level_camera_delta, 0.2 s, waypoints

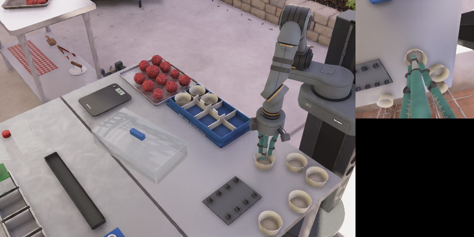R 288 1030 951, 0 100 0, 37 0 93, 26. Base. Camera 1092, -3 66 75, 100 5 0

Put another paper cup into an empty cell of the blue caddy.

R502518500
